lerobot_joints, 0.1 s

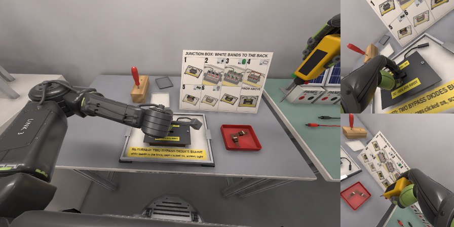R joints 120 69 -78 90 99 -93 5, 454 -379 331, 0 0 -100, 94 34 0, 36, tips 16 21 124, 21 72 126, 4 72 125, -12 67 121, -28 67 109. L joints 86 25 -93 130 46 -99 103, 391 33 50, 4 0 -100, -100 -1 -4, 10, tips 15 -33 125, 24 -59 126, 7 -58 126, -10 -42 56, -22 -41 51. Torso joints 391. Base. Head 4 48. Camera 100 3 478, 66 4 -75, 7 -100 0
{"right_j1.pos": 119.6, "right_j2.pos": 69.2, "right_j3.pos": -77.7, "right_j4.pos": 89.9, "right_j5.pos": 99.0, "right_j6.pos": -92.8, "right_j7.pos": 5.2, "right_grip.pos": 37, "right_thumb_x.pos": 16.4, "right_thumb_y.pos": 20.7, "right_thumb_z.pos": 124.4, "right_index_x.pos": 21.3, "right_index_y.pos": 71.5, "right_index_z.pos": 125.8, "right_middle_x.pos": 3.7, "right_middle_y.pos": 71.8, "right_middle_z.pos": 125.4, "right_ring_x.pos": -12.5, "right_ring_y.pos": 66.7, "right_ring_z.pos": 121.4, "right_little_x.pos": -27.7, "right_little_y.pos": 67.3, "right_little_z.pos": 109.4, "left_j1.pos": 86.4, "left_j2.pos": 25.4, "left_j3.pos": -93.0, "left_j4.pos": 130.5, "left_j5.pos": 46.3, "left_j6.pos": -98.5, "left_j7.pos": 103.2, "left_grip.pos": 11, "left_thumb_x.pos": 14.7, "left_thumb_y.pos": -33.0, "left_thumb_z.pos": 124.8, "left_index_x.pos": 23.6, "left_index_y.pos": -58.6, "left_index_z.pos": 125.6, "left_middle_x.pos": 6.7, "left_middle_y.pos": -58.4, "left_middle_z.pos": 126.2, "left_ring_x.pos": -10.4, "left_ring_y.pos": -42.4, "left_ring_z.pos": 56.1, "left_little_x.pos": -21.8, "left_little_y.pos": -41.5, "left_little_z.pos": 50.7, "t1.pos": 391.4, "forward.pos": 0.0, "left.pos": 0.0, "turn_left.pos": 0.0, "pan.pos": 3.7, "tilt.pos": 48.3}

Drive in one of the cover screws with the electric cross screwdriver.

{"right_j1.pos": 119.7, "right_j2.pos": 69.1, "right_j3.pos": -77.6, "right_j4.pos": 89.8, "right_j5.pos": 99.0, "right_j6.pos": -93.0, "right_j7.pos": 5.2, "right_grip.pos": 22, "right_thumb_x.pos": 17.3, "right_thumb_y.pos": 54.7, "right_thumb_z.pos": 113.3, "right_index_x.pos": 20.8, "right_index_y.pos": 52.0, "right_index_z.pos": 120.2, "right_middle_x.pos": 3.7, "right_middle_y.pos": 60.7, "right_middle_z.pos": 122.0, "right_ring_x.pos": -12.3, "right_ring_y.pos": 62.1, "right_ring_z.pos": 120.6, "right_little_x.pos": -27.6, "right_little_y.pos": 67.2, "right_little_z.pos": 109.4, "left_j1.pos": 86.2, "left_j2.pos": 25.4, "left_j3.pos": -93.2, "left_j4.pos": 130.4, "left_j5.pos": 46.1, "left_j6.pos": -98.4, "left_j7.pos": 103.2, "left_grip.pos": 21, "left_thumb_x.pos": 14.7, "left_thumb_y.pos": -26.1, "left_thumb_z.pos": 124.2, "left_index_x.pos": 23.5, "left_index_y.pos": -66.2, "left_index_z.pos": 125.1, "left_middle_x.pos": 6.6, "left_middle_y.pos": -66.5, "left_middle_z.pos": 125.6, "left_ring_x.pos": -10.2, "left_ring_y.pos": -42.3, "left_ring_z.pos": 56.3, "left_little_x.pos": -21.4, "left_little_y.pos": -41.4, "left_little_z.pos": 50.6, "t1.pos": 391.4, "forward.pos": 0.1, "left.pos": 0.2, "turn_left.pos": 0.0, "pan.pos": 3.9, "tilt.pos": 48.3}
